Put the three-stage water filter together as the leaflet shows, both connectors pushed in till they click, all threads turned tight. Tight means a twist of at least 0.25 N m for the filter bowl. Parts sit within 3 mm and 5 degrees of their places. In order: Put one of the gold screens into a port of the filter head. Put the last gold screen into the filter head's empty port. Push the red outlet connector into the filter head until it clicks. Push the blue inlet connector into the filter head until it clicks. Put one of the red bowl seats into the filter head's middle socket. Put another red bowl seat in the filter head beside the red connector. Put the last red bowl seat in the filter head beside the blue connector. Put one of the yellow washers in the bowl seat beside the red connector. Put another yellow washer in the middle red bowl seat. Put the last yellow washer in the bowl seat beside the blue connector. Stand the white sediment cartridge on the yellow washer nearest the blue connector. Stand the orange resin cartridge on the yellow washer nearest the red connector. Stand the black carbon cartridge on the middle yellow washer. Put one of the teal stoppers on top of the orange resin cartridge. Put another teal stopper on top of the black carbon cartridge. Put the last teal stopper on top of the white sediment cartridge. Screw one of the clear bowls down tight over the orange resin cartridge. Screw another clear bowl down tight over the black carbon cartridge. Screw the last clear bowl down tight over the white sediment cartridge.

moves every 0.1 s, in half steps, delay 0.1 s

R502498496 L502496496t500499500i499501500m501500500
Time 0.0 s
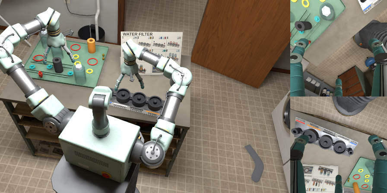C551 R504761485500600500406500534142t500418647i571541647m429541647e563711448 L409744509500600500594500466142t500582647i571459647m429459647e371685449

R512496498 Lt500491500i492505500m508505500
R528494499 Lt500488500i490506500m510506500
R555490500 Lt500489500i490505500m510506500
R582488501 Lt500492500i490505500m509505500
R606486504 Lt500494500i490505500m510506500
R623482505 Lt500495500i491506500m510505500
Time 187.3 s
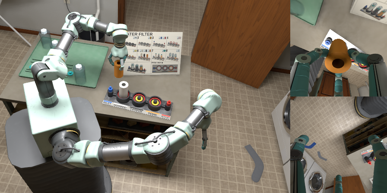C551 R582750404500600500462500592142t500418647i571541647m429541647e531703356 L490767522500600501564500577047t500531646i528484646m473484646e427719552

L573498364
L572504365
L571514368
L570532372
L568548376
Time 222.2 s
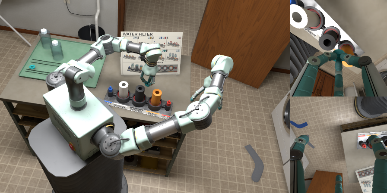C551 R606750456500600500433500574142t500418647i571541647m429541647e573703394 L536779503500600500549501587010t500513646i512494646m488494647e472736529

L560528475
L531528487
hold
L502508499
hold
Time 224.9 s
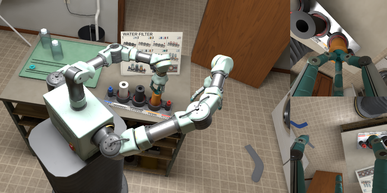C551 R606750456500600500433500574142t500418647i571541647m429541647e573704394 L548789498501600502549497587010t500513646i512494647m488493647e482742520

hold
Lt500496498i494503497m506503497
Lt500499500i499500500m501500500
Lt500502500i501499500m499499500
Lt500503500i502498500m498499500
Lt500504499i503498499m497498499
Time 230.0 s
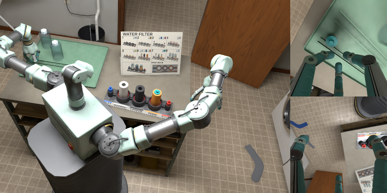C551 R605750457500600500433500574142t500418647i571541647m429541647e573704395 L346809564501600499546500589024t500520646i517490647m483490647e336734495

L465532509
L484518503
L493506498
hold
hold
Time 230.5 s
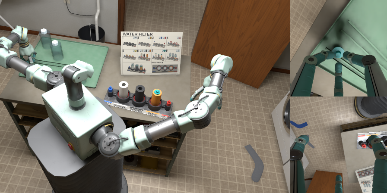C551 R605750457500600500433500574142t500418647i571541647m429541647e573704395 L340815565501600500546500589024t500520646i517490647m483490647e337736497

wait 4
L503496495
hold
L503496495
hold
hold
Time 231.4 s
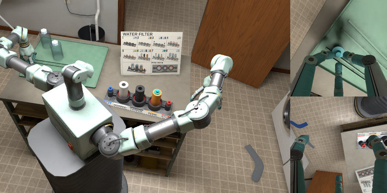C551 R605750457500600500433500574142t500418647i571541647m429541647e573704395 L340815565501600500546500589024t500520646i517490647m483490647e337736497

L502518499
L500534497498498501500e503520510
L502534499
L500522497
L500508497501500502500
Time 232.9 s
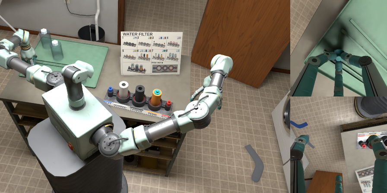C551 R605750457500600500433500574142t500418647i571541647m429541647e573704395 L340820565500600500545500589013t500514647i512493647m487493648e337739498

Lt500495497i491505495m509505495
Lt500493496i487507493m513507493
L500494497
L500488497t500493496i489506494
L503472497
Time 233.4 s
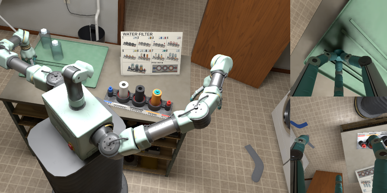C551 R605750457500600500433500574142t500418647i571541647m429541647e573704395 L340820565500600500545500589010t500514646i511494646m488494646e337739498

L510456494
L534442484
L560432475
L589428466e492476481
L612428459e495480488
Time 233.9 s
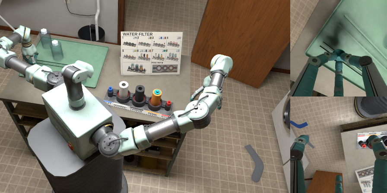C551 R605750457500600500433500574142t500418647i571541647m429541647e573704395 L346811563500600500545500589010t500514646i511494646m488494646e336735496

L624430454e499484496
L629430453499502498500e503484503
L629430453e509488516
L630430452
L630430452
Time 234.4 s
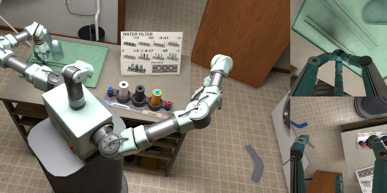C551 R605750457500600500433500574142t500418647i571541647m429541647e573703395 L373796554500600500546500589010t500514646i511494646m488494646e336731494

L630432452
L630432452
L630432452e544508570
L632434451e553514581
L632440451e565524592
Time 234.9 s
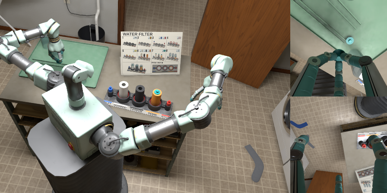C551 R605750457500600500433500574142t500418647i571541647m429541647e573703395 L397785547500600500546500589010t500514646i511494646m488494646e340730502

L636454450e577524600
L639472450
L644486453500502500500
L647494456
L648496458
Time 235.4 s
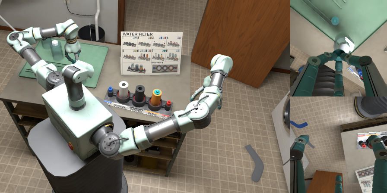C551 R605750457500600500433500574142t500418647i571541647m429541647e573703395 L424778538500600500546500589010t500514646i511494646m488494646e355734521

L647498456
L645498448
L642500442
L641500437
L641500437
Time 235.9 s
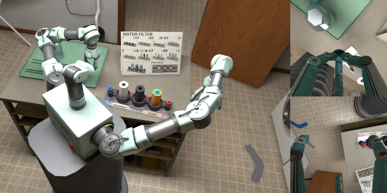C551 R605750457500600500433500574142t500418647i571541647m429541647e573703395 L453778529500600500546500589010t500514646i511494646m488494646e384741540

L641500440e675504529
L644500443e672494516
L643500446
L643500446
Re498502510 L643500446e656486483
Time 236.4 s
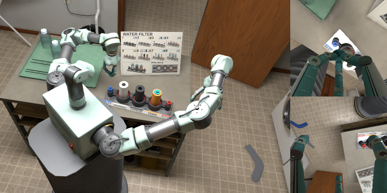C551 R606750457500600500433500574142t500418647i571541647m429541647e573703394 L484779517500600500546500589010t500514646i511494646m488494646e424742546

L643500446500502500500m512505494
L643500449
L640500449
L629506453
L608512460
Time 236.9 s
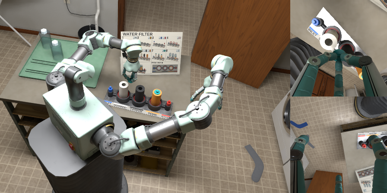C551 R606750456500600500433500574142t500418647i571541647m429541647e573703394 L510779509499600500547501588010t500514646i511494646m488494646e448739541

L576524472500500497500
L545530482
L519524492
hold
L499504498
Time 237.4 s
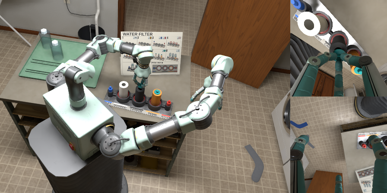C551 R606750456500600500433500574142t500418647i571541647m429541647e573703394 L523784504499600500547500588010t500514646i511494646m488494646e462741535

hold
hold
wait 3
L496498501
L494498502
hold
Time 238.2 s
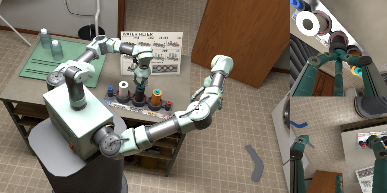C551 R606750456500600500433500574142t500418647i571541647m429541647e573703394 L523785504500600500547500588010t500514646i511494646m488494646e462742535

hold
hold
L496502498498500501500
L496508498498500504500
L496512498
L496512498
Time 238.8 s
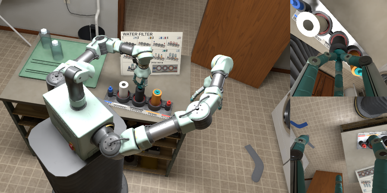C551 R606750456500600500433500574142t500418647i571541647m429541647e573703394 L523785504499600499547501588010t500514646i511494646m488494646e462742535

L496514498
L497514500
L497514500
L497510500
L497506500
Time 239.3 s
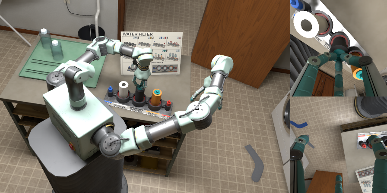C551 R606750456500600500433500574142t500418647i571541647m429541647e573703394 L523789504498600499547502588010t500514646i511494646m488494646e462744535

hold
hold
hold
Lt500495498i492505496m509503496
Lt500498500i497502499m503501499
Lt500501500i501500500m499500500
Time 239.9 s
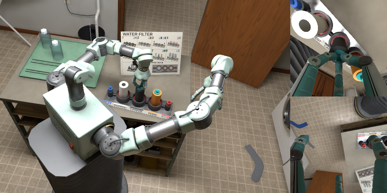C551 R606750456500600500433500574142t500418647i571541647m429541647e573703394 L523789504498600499547502588011t500514646i511494647m488494647e462745535

Lt500502500i502499500m498499500
Lt500503499i503498499m497498499
Lt500504500i503498500m497498500
Lt500502500i504498500m497498500
Lt500502500i503498500
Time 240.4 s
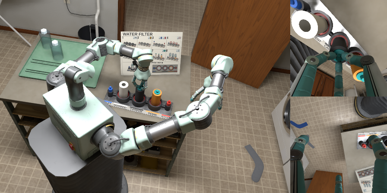C551 R606750456500600500433500574142t500418647i571541647m429541647e573703394 L523789504498600499547502588019t500518646i515492646m484492646e462745535

L496494498t500501500
L494480500m499499500
L487464503
L462454514499502498500
L432452529499504498500
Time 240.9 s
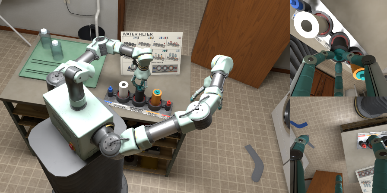C551 R606750456500600500433500574142t500418647i571541647m429541647e573703394 L522787505498600499547502588023t500519646i517490646m483490647e460742536

L400464543500506500500
L378478551500506500500e387494544
L366490556500506500500e370504542
L361496558500506500500e358508537
L359498560500508500500
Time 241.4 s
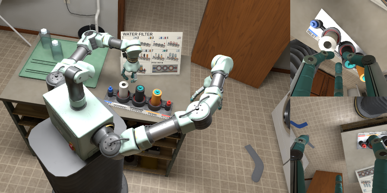C551 R606750456500600500433500574142t500418647i571541647m429541647e573703394 L502781513499600499550502586023t500519646i517490646m482490647e438740544

L361498558500508500500
L361500558500508500500
L361500558501508502500
L361500558501508502500
L362500557500508500500
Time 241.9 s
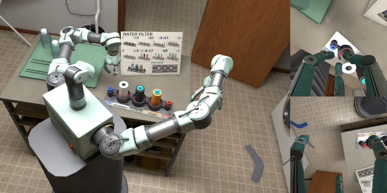C551 R606750456500600500433500574142t500418647i571541647m429541647e573703394 L477782524499600499554501584023t500519646i517490646m482490647e413740546

L362500557500506500500
L362500557500506500500
L362498557500506500500
L362498557500508500500
L362498557502508499500
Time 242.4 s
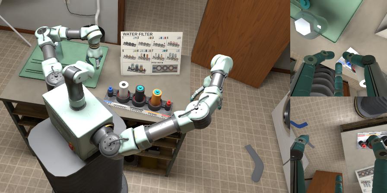C551 R605750457500600500433500574142t500418647i571541647m429541647e573703394 L447782537500600499559501581023t500519646i517490646m482490647e376738536

L362500557503508500500
L362502557503508500500
L364508556501508502500
L377536550
L396568541500506500500
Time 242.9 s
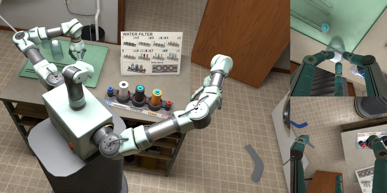C551 R605750457500600500433500574142t500418647i571541647m429541647e573703395 L423783548500600500563500578023t500519646i517490646m482490647e358737524

L422602529
L444620521
L465622511
L477612507503500500500
L487588500
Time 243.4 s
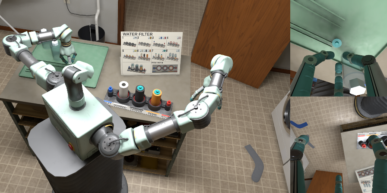C551 R605750457500600500433500574142t500418647i571541647m429541647e573703395 L407804555500600499565501576023t500519646i517490646m482490647e349737515

L492564499
L496536498
hold
L500504497
hold
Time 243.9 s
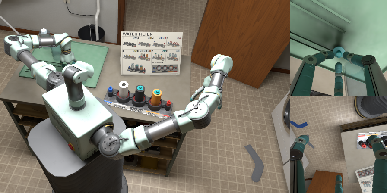C551 R605750457500600500433500574142t500418647i571541647m429541647e573703395 L405815556500600500565500576023t500519646i517490646m482490647e350737516

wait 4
L502496496
L503496495
hold
hold
hold
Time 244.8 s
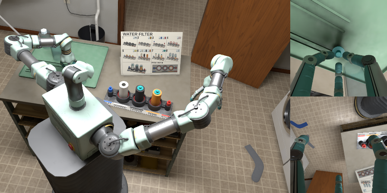C551 R605750457500600500433500574142t500418647i571541647m429541647e573703395 L406815555500600500565500576023t500519646i517490646m482490647e350737516

hold
L499518498
L499536498
L499536498
hold
L500506497
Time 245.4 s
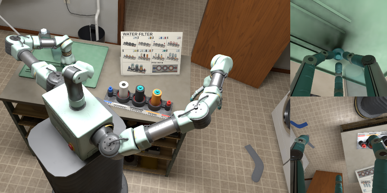C551 R605750457500600500433500574142t500418647i571541647m429541647e573703395 L406820555500600500565500576023t500519646i517490646m482490647e351738517

hold
hold
Lt500497500i497502500m504502500
Li496502500
Lt500496500m505502500
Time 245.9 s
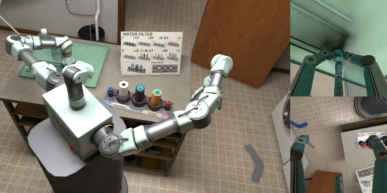C551 R605750457500600500433500574142t500418647i571541647m429541647e573703395 L406820555500600500565500576020t500518646i516491646m484491647e351738517

Lt500496501i496502500m505503500
Lt500496501i496502500m505503500
Lt500496500i496502500m502502500
Lt500498498i497502498m504502497
Lt500495497i493504496m508505495
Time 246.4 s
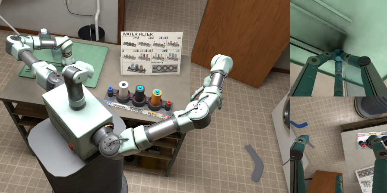C551 R605750457500600500433500574142t500418647i571541647m429541647e573703395 L406820555500600500565500576012t500514647i513493647m488493647e351738517

Lt500492495i489506493m512507493
hold
Lt500492496m511506494
L500494497
L500488497
L500472497
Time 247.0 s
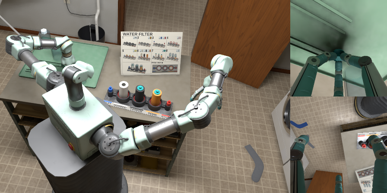C551 R605750457500600500433500574142t500418647i571541647m429541647e573703395 L406820555500600500565500576010t500513646i512493646m489494646e351738517

L500452497
L505424496e492500494
L509400492e491500492
L517376489
L522360486
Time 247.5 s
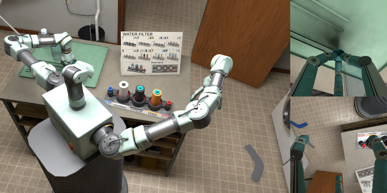C551 R605750457500600500433500574142t500418647i571541647m429541647e573703395 L406811555500600500565500576010t500513646i512493646m489494646e349737515

L531354481
L545356475
L570382462
L595414448
L618450438
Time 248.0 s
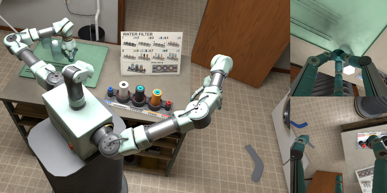C551 R605750457500600500433500574142t500418647i571541647m429541647e573703395 L415782551500600500565500576010t500513646i512493646m489494646e354736521

L629476432
L635490430500502500500
L636496428e626508577
Re500500506 L638498427e637506575
L638500427
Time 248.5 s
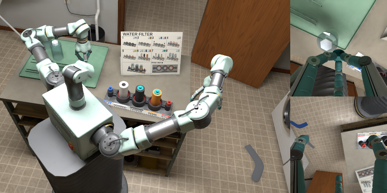C551 R605750457500600500433500574142t500418647i571541647m429541647e573703395 L438778540500600501565500576010t500513646i512493646m489494646e371737533

L638502427
L638502427
L638500427
L638502427
L638502427
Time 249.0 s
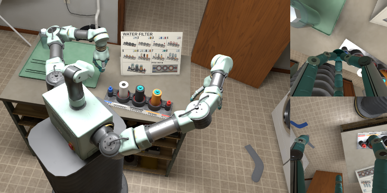C551 R606750457500600500433500574142t500418647i571541647m429541647e573703394 L468779525500600500565500576010t500513646i512493646m489494646e408739546

L635502427
L623506435
L607514443
L573524459499502498500
L543530474
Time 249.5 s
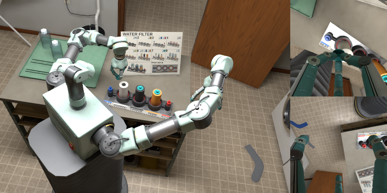C551 R606750456500600500433500574142t500418647i571541647m429541647e573703394 L492780514500600500565500576010t500513646i512493646m489494646e432740545

L518524487
L506514495
hold
hold
hold
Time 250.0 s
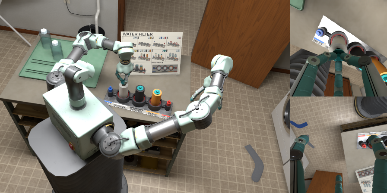C551 R606750456500600500433500574142t500418647i571541647m429541647e573703394 L497785510500600500566500575010t500513646i512493646m489494646e438744544

hold
hold
hold
L494498500
hold
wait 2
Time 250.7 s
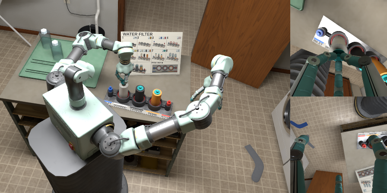C551 R606750456500600500433500574142t500418647i571541647m429541647e573703394 L497785511500600500566500575010t500513646i512493646m489494646e438744544

hold
L499502498501500502500
L500508497501500504500
L500510497
L500512497
L497514497501500502500
L497514497
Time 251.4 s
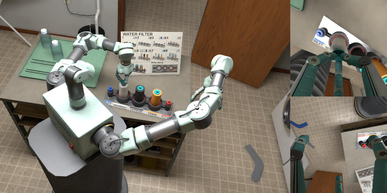C551 R606750456500600500433500574142t500418647i571541647m429541647e573703394 L497786510498600500566501575010t500513646i512493646m489494646e439744544

L497514497
L499510498
L499506498
hold
hold
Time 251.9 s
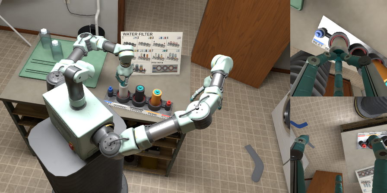C551 R606750456500600500433500574142t500418647i571541647m429541647e573703394 L497789510498600501566501575010t500513646i512493646m489494646e439746544

hold
Lt500494498i492503496m508505496
Lt500498499i497501499m503502499
Lt500501500i501500500m499500500
Lt500502500i502499500m498499500
